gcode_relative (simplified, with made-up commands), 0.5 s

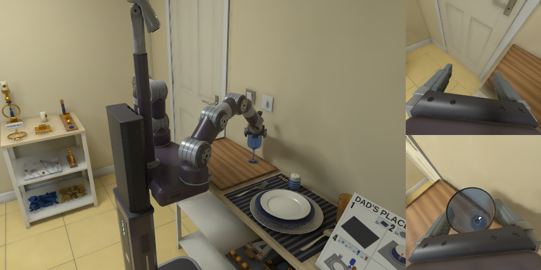R 647 130 980, 52 57 -64, 74 -67 0, 94. L 220 527 945, 73 45 -51, 55 -84 3, 94. Base. Camera -438 -1069 1674, 47 78 -40, 86 -52 0

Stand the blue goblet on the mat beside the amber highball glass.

T1 G91 G1 X0.0 Y0.7 Z-0.1 A0.0 B0.0 C0.0 S40.0
